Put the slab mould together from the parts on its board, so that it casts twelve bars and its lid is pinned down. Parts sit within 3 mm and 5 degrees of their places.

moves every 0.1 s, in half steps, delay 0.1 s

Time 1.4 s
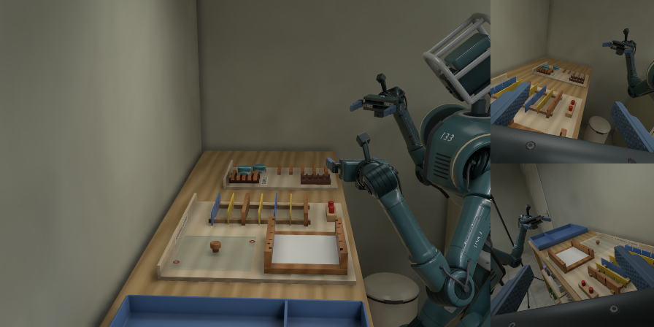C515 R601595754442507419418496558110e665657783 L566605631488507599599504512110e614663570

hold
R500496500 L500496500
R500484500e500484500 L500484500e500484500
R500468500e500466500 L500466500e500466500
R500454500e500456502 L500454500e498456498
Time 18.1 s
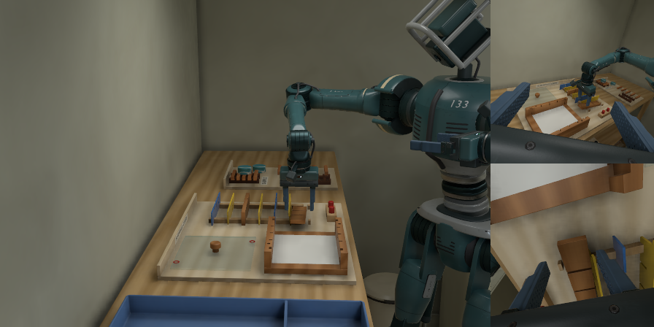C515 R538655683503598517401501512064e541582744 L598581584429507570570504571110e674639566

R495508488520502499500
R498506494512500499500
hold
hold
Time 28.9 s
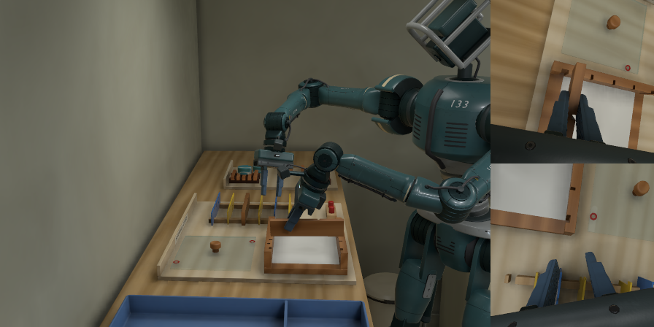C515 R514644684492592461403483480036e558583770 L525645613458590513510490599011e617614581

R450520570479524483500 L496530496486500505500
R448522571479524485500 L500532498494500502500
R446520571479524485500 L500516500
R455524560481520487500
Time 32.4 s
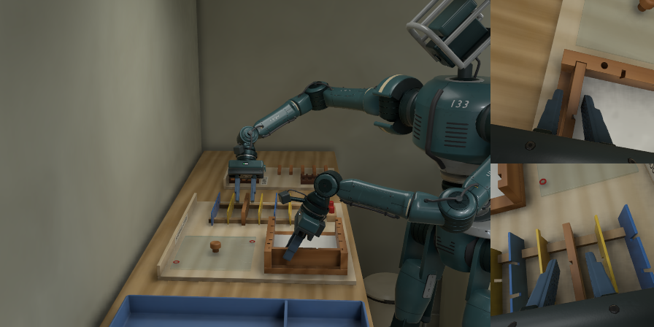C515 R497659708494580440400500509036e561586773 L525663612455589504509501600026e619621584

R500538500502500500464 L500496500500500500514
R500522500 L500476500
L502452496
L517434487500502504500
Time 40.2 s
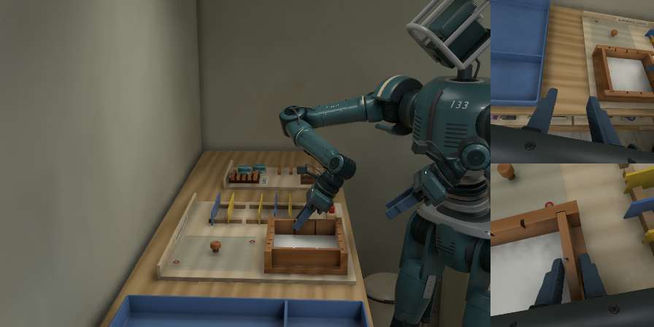C515 R533660662442581504509502600024e538598728 L577618569427566520526499597040e685612548

R500496500500500500505
R500474500
R496452504500496500500
R479452515500486500500
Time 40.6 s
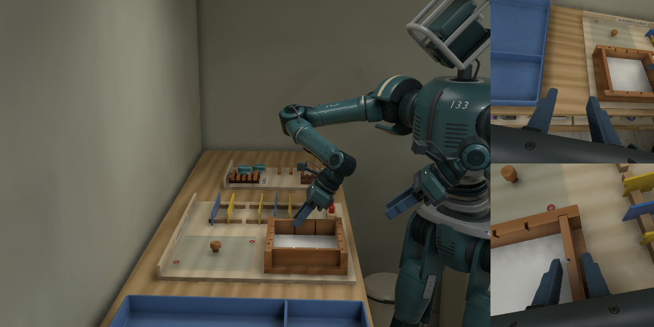C515 R533656662442581503508502600029e538597728 L577618568427566520526499597040e685612548

R461462526500474500500e512460571
R452478534502466500500
R450490536500464500500
R450494536500464502500
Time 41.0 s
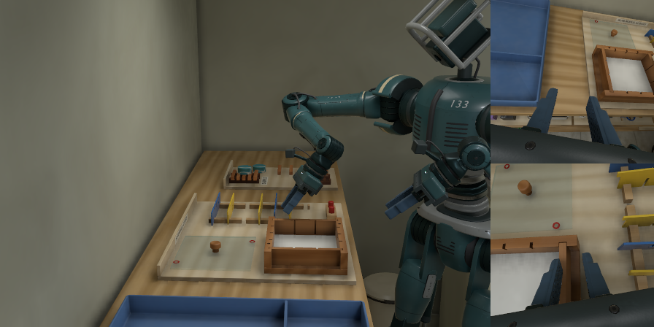C515 R524649669442581490484501599029e542588747 L577618569427566520526499597040e685612548

R450494536500464502500
R448494535500464500500
R450496536500464500500
R450496536500464502500
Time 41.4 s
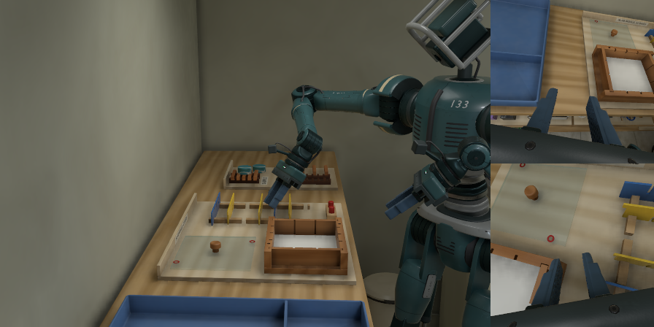C515 R513648677446580474458501591029e552586764 L577618569427566520526499597040e685612548

R452496536500464502500
R452498536500462500500
R452500536500462500500
R452502536500464502500
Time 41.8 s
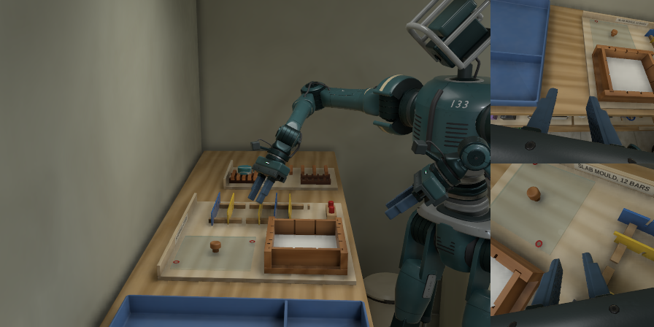C515 R502647685455580460435501576029e560585772 L577618569427566520526499597040e685612548

R452502536500464502500
R452504538500462500500
R454506538500462500500
R454508536500462500500
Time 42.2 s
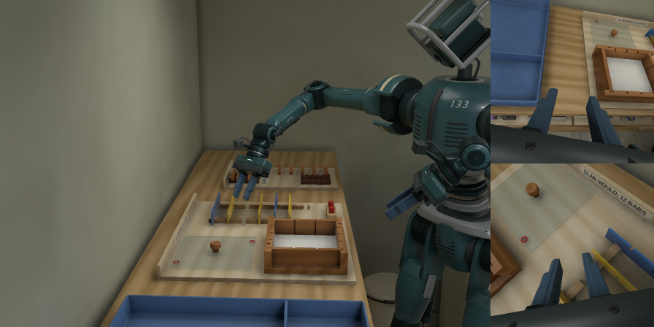C515 R491648694466579449417501556029e561585773 L577618569427566520526499597040e685612548

R454508536500462502500
R454508536500462502500
R456508538500464500500e470500468
R454506538500464500500
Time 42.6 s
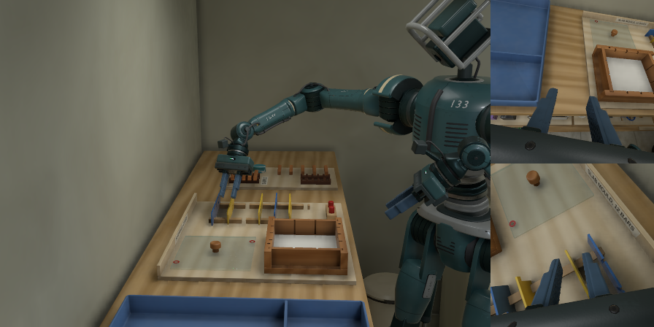C515 R481650702481579442405500531029e556586767 L577618569427566520526499597040e685612548

R454506538498464502500
R466518530498472502500
R475524521500480502500
R487518511
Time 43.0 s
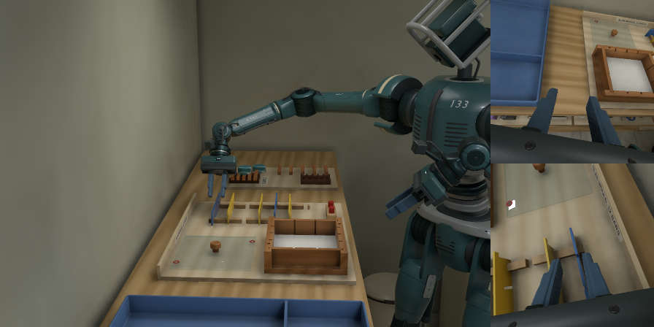C515 R474653709494578438401500510029e548589757 L577618569427566520526499597040e685611548

R496506504
hold
hold
R500522500
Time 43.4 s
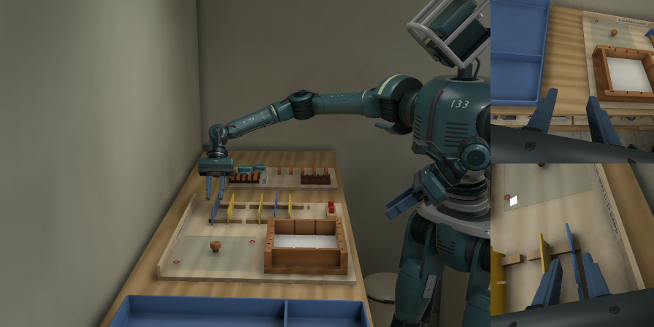C515 R473654709494579438400499509029e547590756 L577618569427566520526499597040e685611548

R500544500
R500548500
R500538502
R500522500
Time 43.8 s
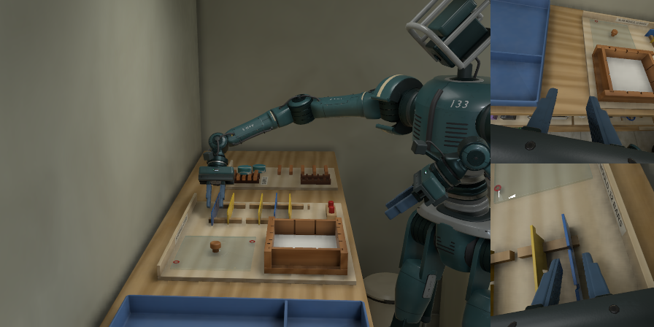C515 R473663709494579438400500509029e546594753 L577618569427566520526499597040e685611548

hold
hold
R500500500500500500472
hold
hold
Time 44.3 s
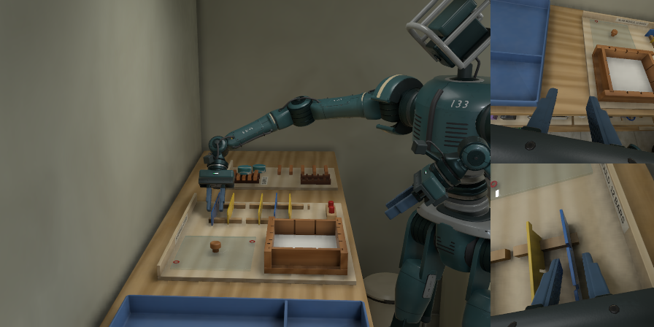C515 R473664709494579439400499509028e546594753 L577618569427566520526499597040e685611548

hold
hold
hold
hold
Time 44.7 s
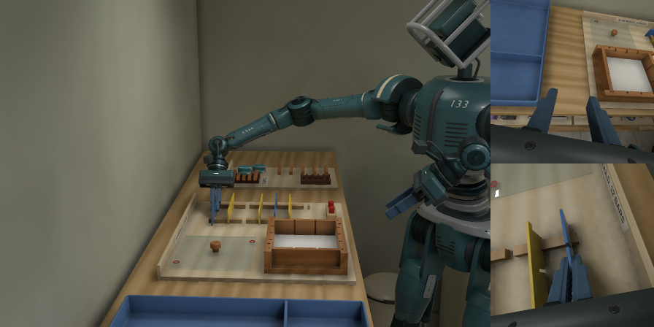C515 R473664709494579439400499509003e546594753 L577618569427566520526499597040e685611548

hold
R500474498
R500450492
R501434476
R508430452
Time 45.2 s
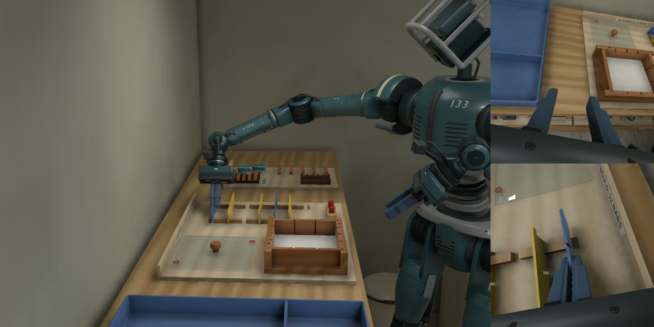C515 R473657708494579439400499509003e547590755 L577618569427566520526499597040e685611548

R527446435
R548468424
R558480421
R562482421
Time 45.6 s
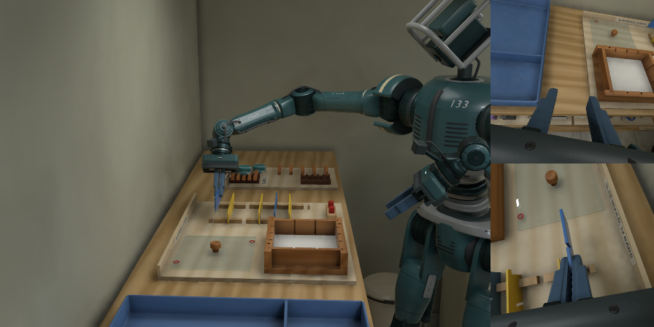C515 R480647693494579439400499509003e550586760 L577618569427566520526499597040e685611548

R564486421e502486506
R564486421e498484500
R564488421
R562492421
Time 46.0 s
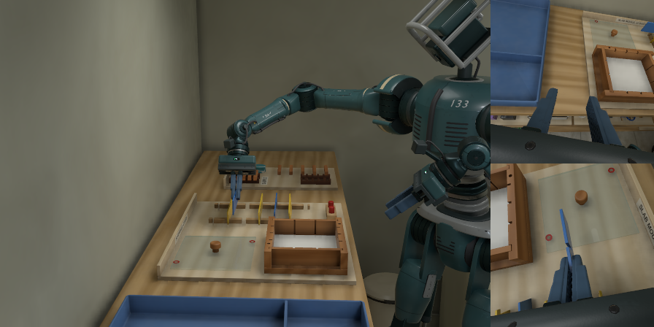C515 R494644676494579439400499509003e550583760 L577618569427566520526499597040e685611548

R562494421
R564496421
R564498421
R564500419e478488459
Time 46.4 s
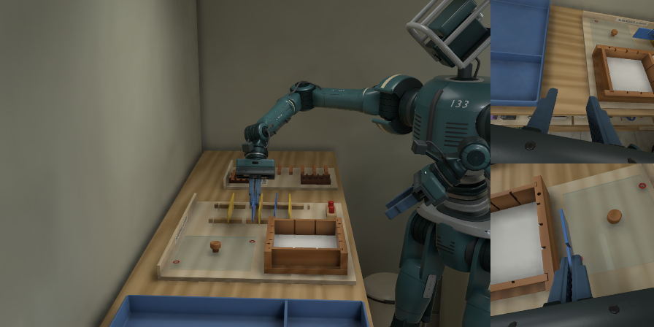C515 R508643658494579439400500509003e546582755 L577618569427566520526499597040e685611548

R564502419e475486449
R562502421e475484443
R562502421
R560504425
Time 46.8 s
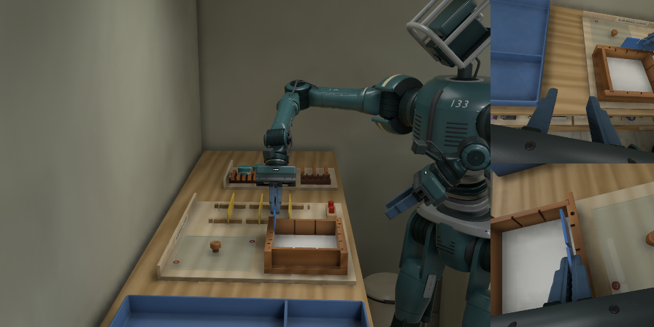C515 R522643640494579439400500509003e540579742 L577618569427566520526499597040e685612548

R545516444
R528524467
R513516487
hold
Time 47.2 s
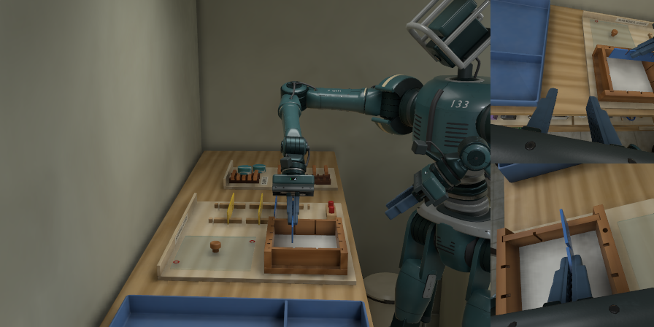C515 R530647629495579439400500509003e538580734 L577618568427566520526499597040e685611548

R500500500
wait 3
R500502500
R500506500
R500508500500500498500
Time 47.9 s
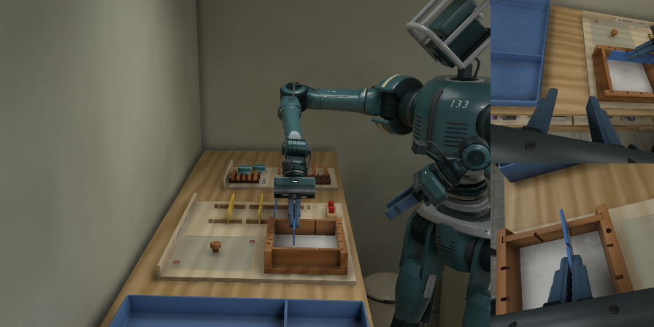C515 R530647629495579438400500509003e538580734 L577618569427566520526499597040e685611548

R500508500
R500508500
R500508500
hold
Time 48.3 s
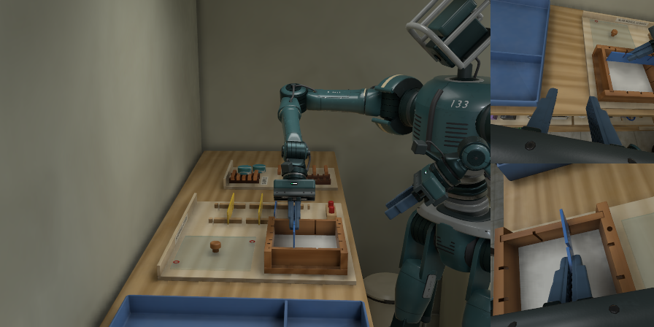C515 R530649629495579439400501509003e538581734 L577618569427566520526499597040e685611548

R500502500
hold
hold
R500516500
R500532500
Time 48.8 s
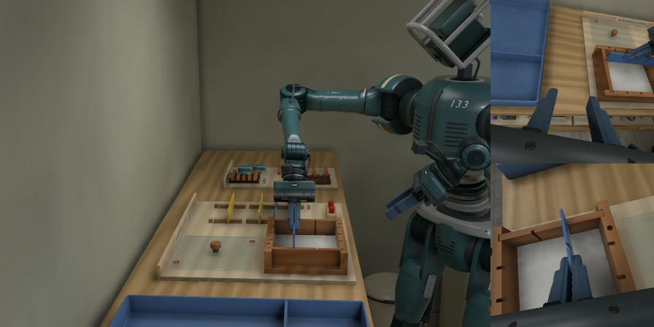C515 R530650629495579438400501509003e538582733 L577618569427566520526499597040e685611548

R500540500
R500538502
R500528502
R500518502
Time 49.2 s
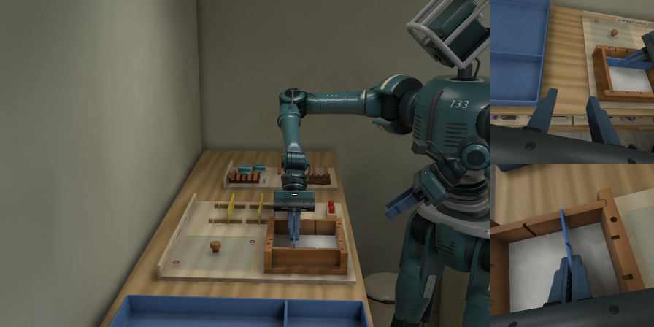C515 R530658629495579439400501509003e537586732 L577618568427566520526499597040e685611548

R500510500
hold
hold
R500500500500498500512
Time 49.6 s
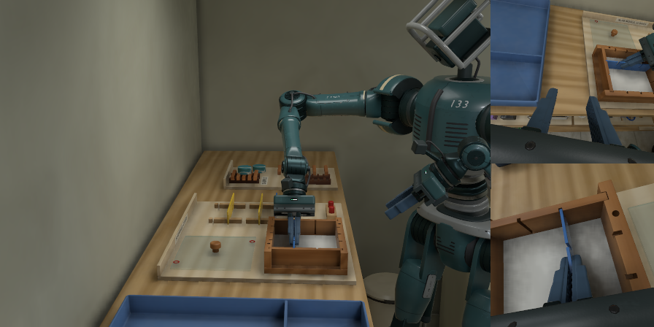C515 R530660629495579438400501509003e537586732 L577618569427566520526499597040e685611548

hold
hold
hold
R500496500500500500513e500492500
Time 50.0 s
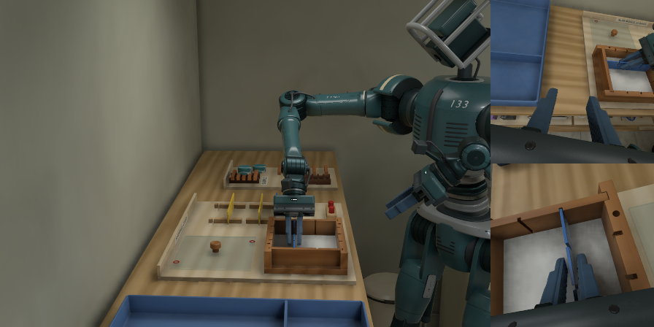C515 R530660629496579438400501508015e537586732 L577618569427566520526499597040e685611548

R500472502e500480504 Le500500500
R497450510
R494450544
R490460578502502500500
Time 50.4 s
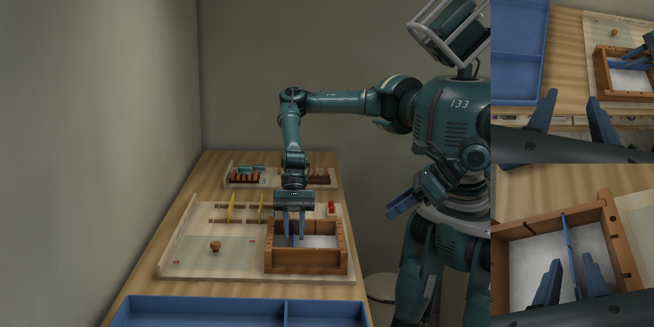C515 R530653631496579438400501508028e539582737 L577618568427566520526499597040e685612548

R489478602
R487488607502500500500
R485494607
R487498607502498500500
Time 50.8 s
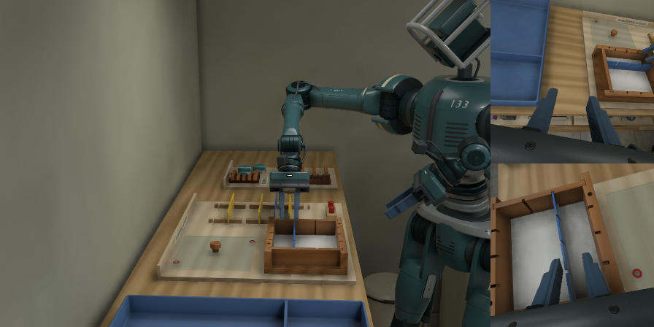C515 R528648650495579439400500509028e545581754 L577618569427566520526499597040e685612548

R486502609
R486504609504500500500
R485508607
R485510607
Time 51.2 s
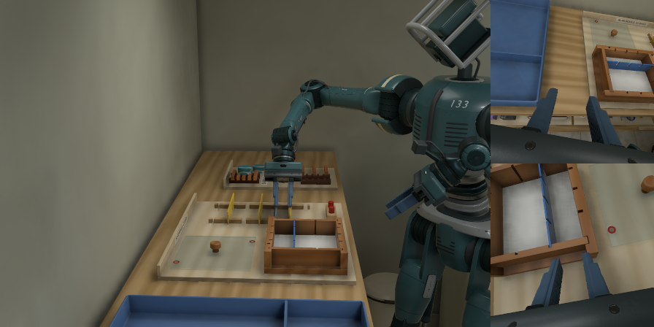C515 R525648677494580441400499509028e564584775 L577618569427566520526499597040e685612548

R485512607502500498500
R487514603
R490522582502500500500e545510524
R493528556
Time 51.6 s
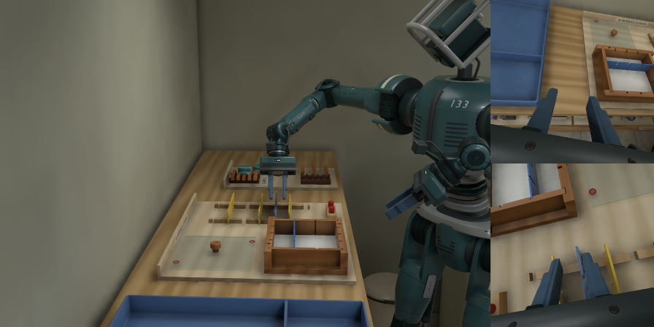C515 R522651700494581442400500509028e576585784 L577618569427566520526499597040e685612548

R495520528
R497508510502500500500
hold
hold
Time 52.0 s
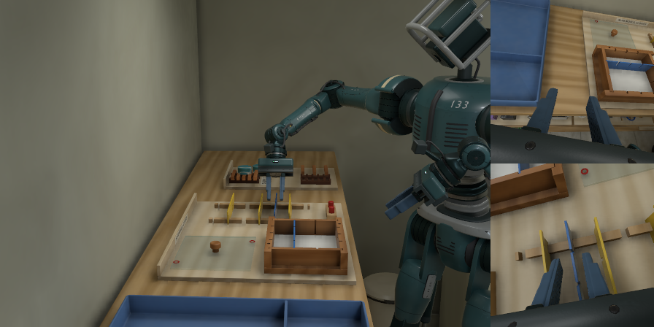C515 R521655706494582442400500509028e578586784 L577618568427566520526499597040e685612548

R500522498
R500544500
R500548500
R500538500
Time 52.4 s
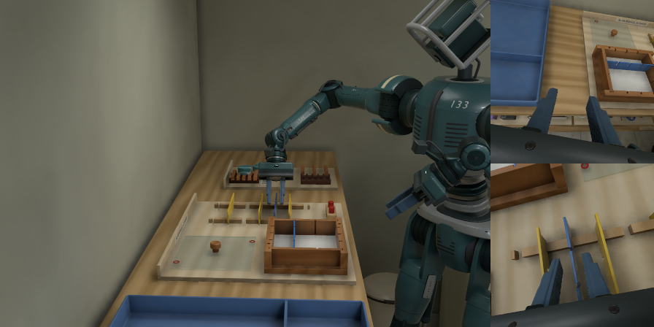C515 R521661705494582442400500509028e575586783 L577618569427566520526499597040e685612548

R500520500
hold
hold
R500500500500500500472
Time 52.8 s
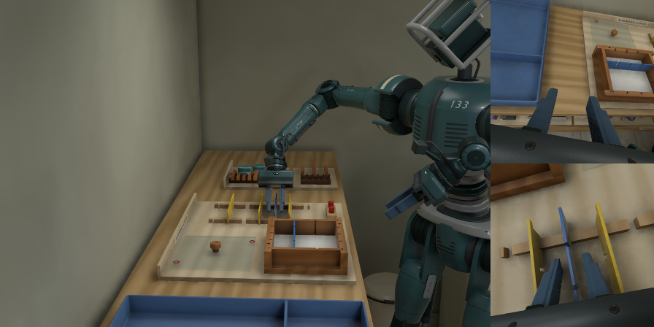C515 R521664705494582442400500509028e574586782 L577618569427566520526499597040e685612548

hold
hold
hold
hold
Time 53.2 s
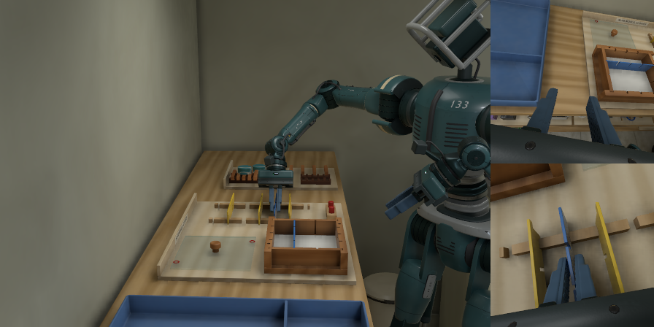C515 R521664705494582442400500509005e573586782 L577618569427566520526499597040e685612548

hold
hold
hold
R500474498
R500448492
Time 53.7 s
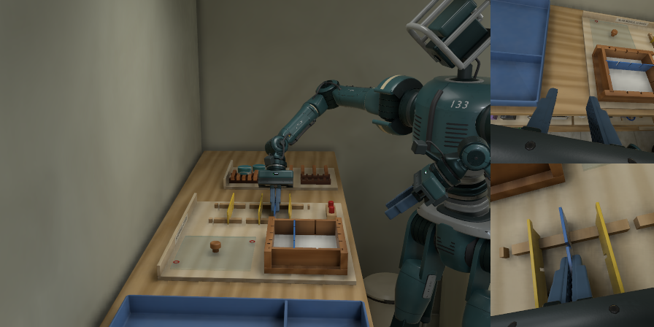C515 R521662705494582442400500509003e574586783 L577618569427566520526499597040e685612548

R502432470
R505430446
R514446423
R527466407
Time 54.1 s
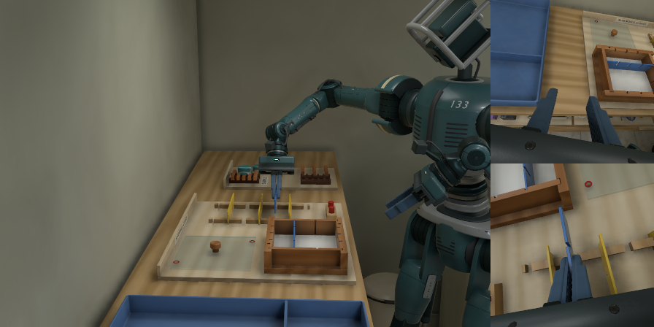C515 R522649695494582443400500509003e572585782 L577618569427566520526499597040e685612548

R533478402
R535482400
R535484400e439484447 Le500500502
R535488402
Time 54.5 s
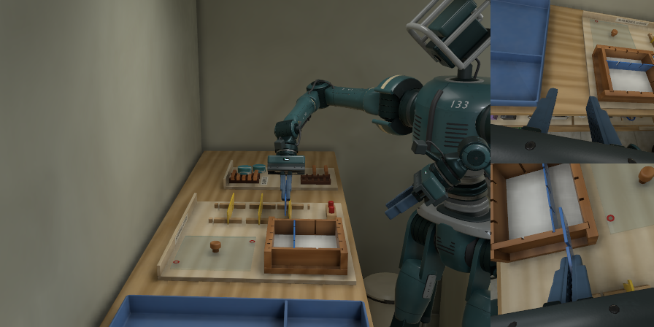C515 R530645673495582443400500509003e560583772 L577618569427566520526499597040e685612548

R535490402
R537496400
R537498400e441482407
R535500400
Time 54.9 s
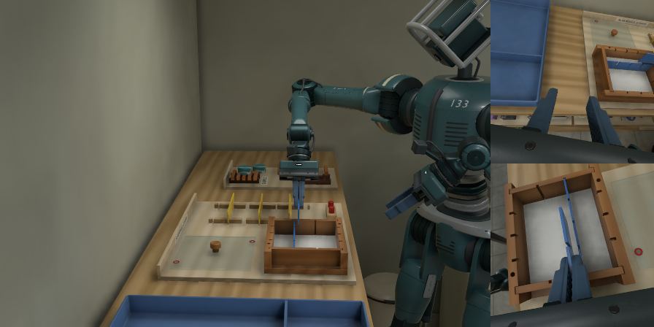C515 R538643650495582443400500509003e546580754 L577618569427566520526499597040e685611549

R535502402
R535506406
R526514429
R514522457
